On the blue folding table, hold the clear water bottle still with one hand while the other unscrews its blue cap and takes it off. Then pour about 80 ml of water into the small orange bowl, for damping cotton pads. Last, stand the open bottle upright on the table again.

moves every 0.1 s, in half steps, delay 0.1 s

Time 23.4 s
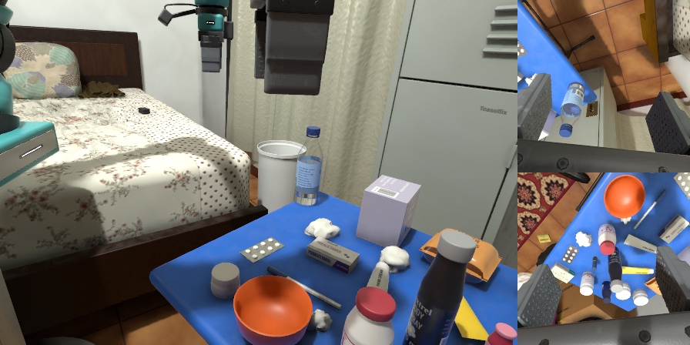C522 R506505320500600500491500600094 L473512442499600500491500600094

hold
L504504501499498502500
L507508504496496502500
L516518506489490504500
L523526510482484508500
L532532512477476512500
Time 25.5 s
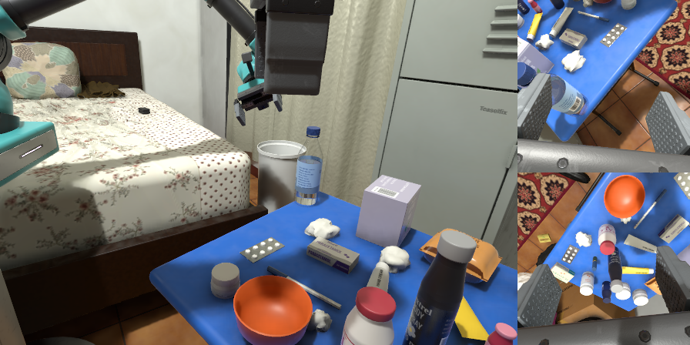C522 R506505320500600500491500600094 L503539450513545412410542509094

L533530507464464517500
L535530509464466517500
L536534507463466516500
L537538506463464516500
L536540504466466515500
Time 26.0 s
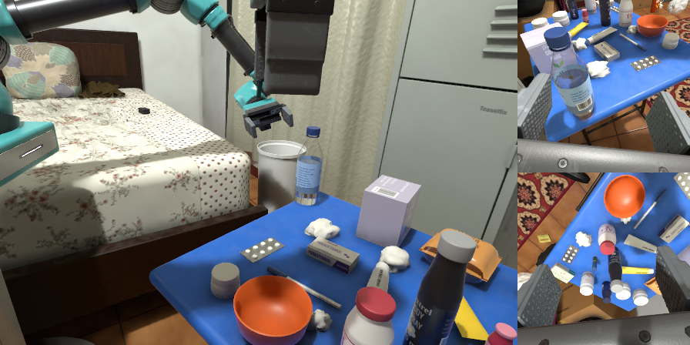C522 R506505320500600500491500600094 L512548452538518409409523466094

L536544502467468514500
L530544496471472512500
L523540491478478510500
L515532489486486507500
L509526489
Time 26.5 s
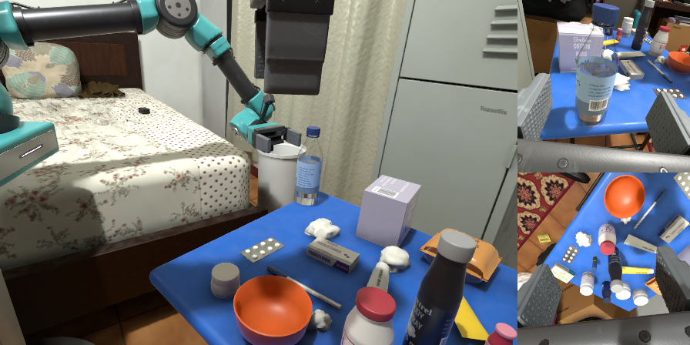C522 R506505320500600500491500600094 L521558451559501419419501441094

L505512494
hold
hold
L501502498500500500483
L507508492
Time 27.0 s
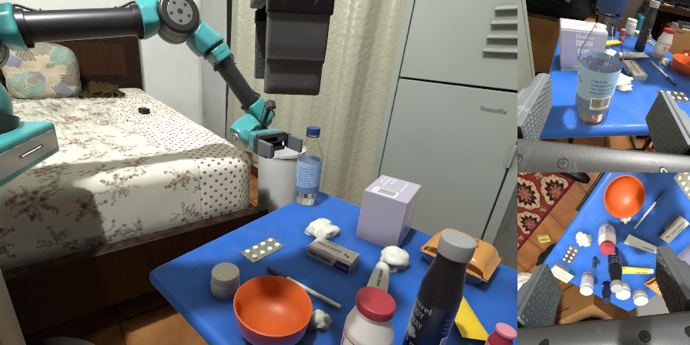C522 R506505320500600500491500600094 L522561450560500420420500440094

L513514485
L525522471
L534530458
L539532449
L542526449
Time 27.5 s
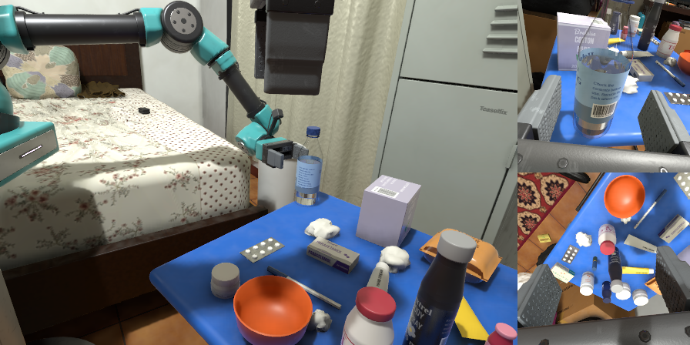C522 R506505320500600500491500600094 L528567442560500420420500440077

L539520452
L534514458
L525508468
L517504475
L510502485
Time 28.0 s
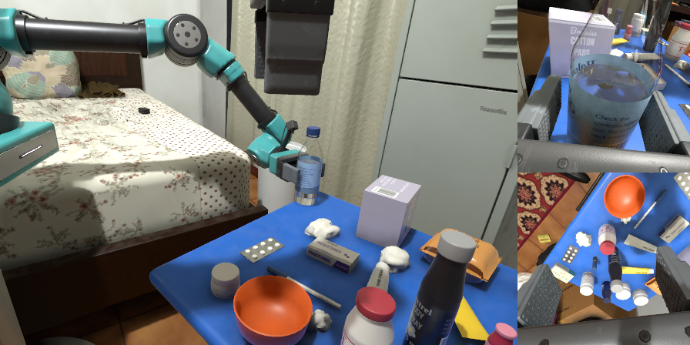C522 R506505320500600500491500600094 L537571431560500420420500440077

L508502491
L504502495
hold
hold
L500500500500500500497
hold
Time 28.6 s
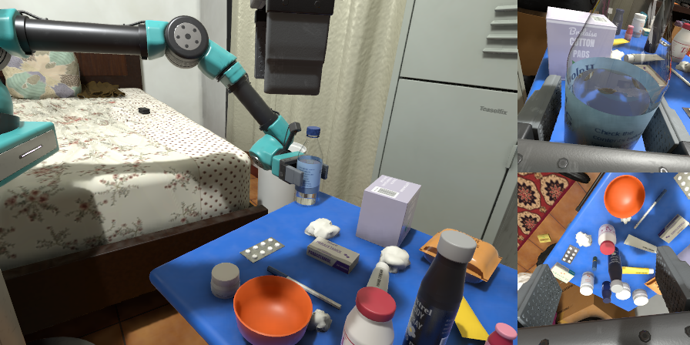C522 R506505320500600500491500600094 L538571429560500420420500440077

L500500500500500500497
hold
L500500500500500500497
hold
L500500500500500500497
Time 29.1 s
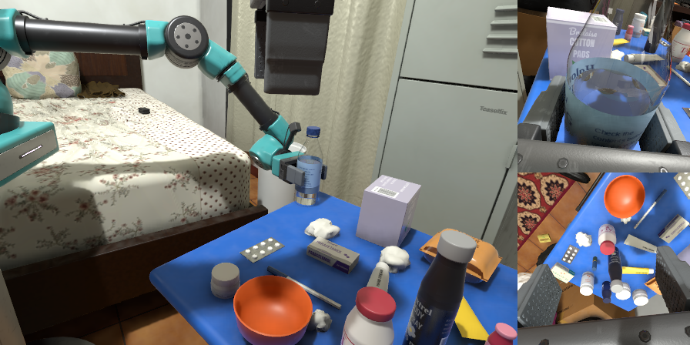C522 R506505320500600500491500600094 L538571429560500420420500440068

hold
L500500500500500500497
hold
L500500500500500500497
hold
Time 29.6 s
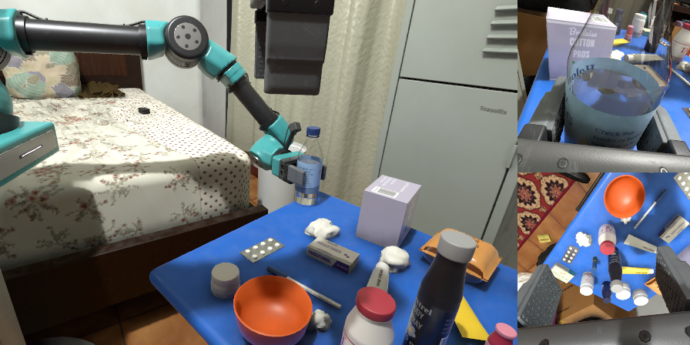C522 R506505320500600500491500600094 L538571429560500420420500440062

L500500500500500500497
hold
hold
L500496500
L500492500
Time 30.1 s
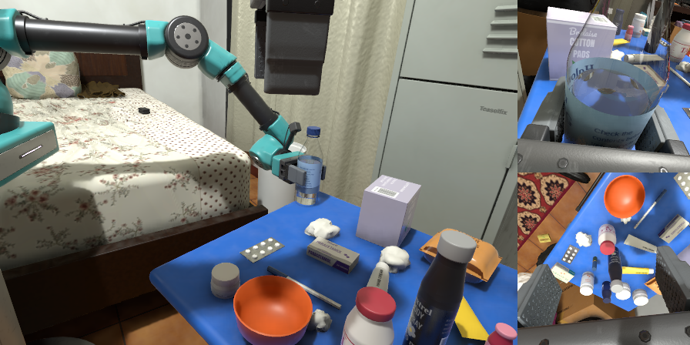C522 R506505320500600500491500600094 L538571429560500420420500440059

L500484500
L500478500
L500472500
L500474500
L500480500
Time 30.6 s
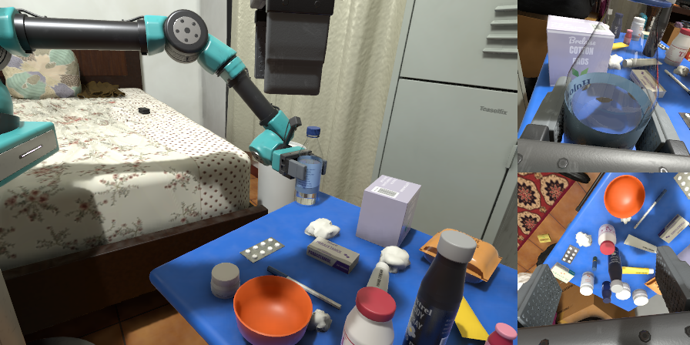C522 R506505320500600500491500600094 L538567429560500420420500440060

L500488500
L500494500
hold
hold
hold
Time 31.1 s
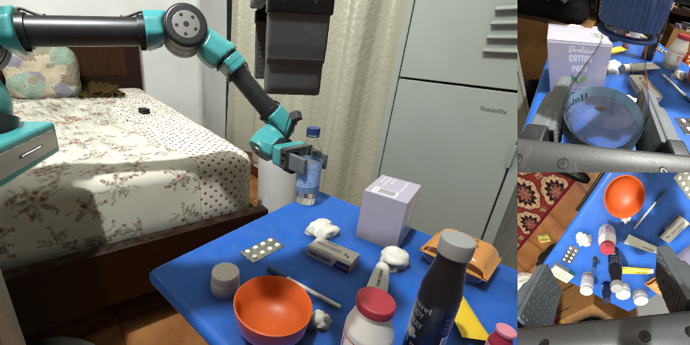C522 R506505320500600500491500600094 L538564429560500420420500440060

hold
L500500500500500500513
hold
hold
hold
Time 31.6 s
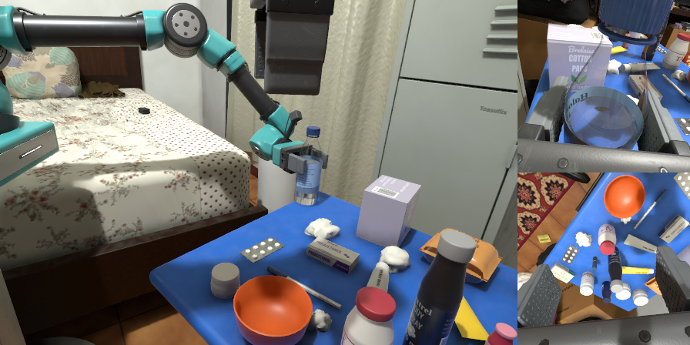C522 R506505320500600500491500600094 L538564429560500420420500440069

L500502500
L500508500
L500516500
L500526500
L500532500
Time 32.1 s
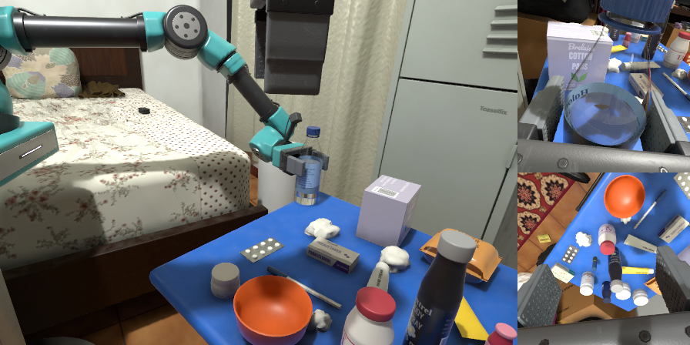C522 R506505320500600500491500600094 L538566429560500420420500440072

L500526500
L500518500
hold
L500504500
hold
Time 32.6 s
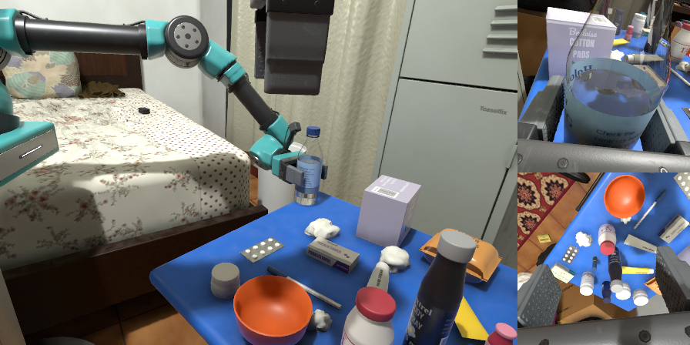C522 R506505320500600500491500600094 L538571429560500420420500440072

hold
L500500500500500500497
hold
L500500500500500500497
hold
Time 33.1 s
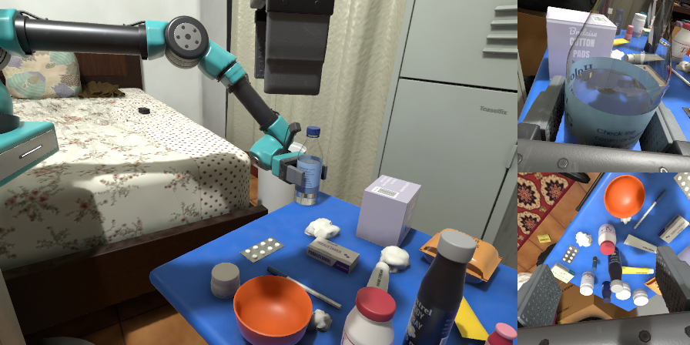C522 R506505320500600500491500600094 L538571429560500420420500440069

L500500500500500500497
hold
L500500500500500500497
hold
L500500500500500500497
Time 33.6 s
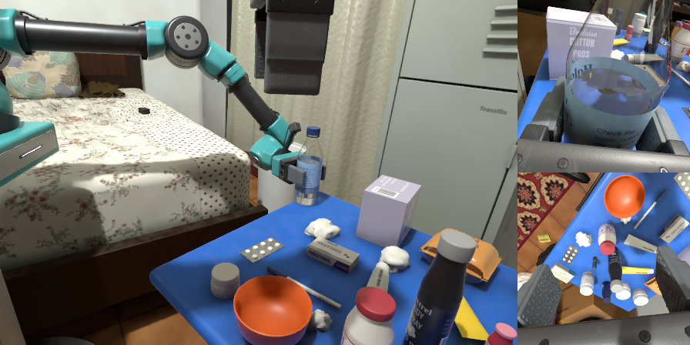C522 R506505320500600500491500600094 L538571429560500420420500440060

hold
L500498500
L500496500
L500492500
L501484498
